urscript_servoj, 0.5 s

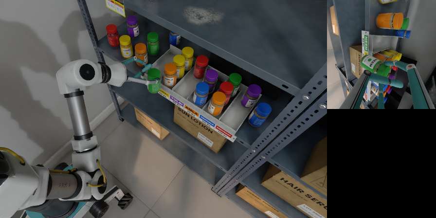R joints 17 7 -40 127 -29 -97 58, 585 -120 909, 78 -19 -59, 50 -38 78, 65, tips 0 54 154, 16 9 200, -39 21 200. Torso joints 316. Base. Camera 183 -520 1573, 40 33 -85, 63 -77 0
servoj([0.2943, 0.1221, -0.7009, 2.2079, -0.5039, -1.6923, 1.0172])
rq_move(160)
set_thumb([0.000, 0.054, 0.154])
set_index([0.016, 0.009, 0.200])
set_middle([-0.039, 0.021, 0.200])
set_torso([0.316])
set_base([0.000, 0.000, 0.0000])

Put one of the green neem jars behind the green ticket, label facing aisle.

servoj([0.3533, 0.2738, -0.6116, 2.2253, 0.0061, -1.4382, 0.7372])
rq_move(182)
set_index([0.003, 0.009, 0.197])
set_middle([-0.026, 0.017, 0.198])
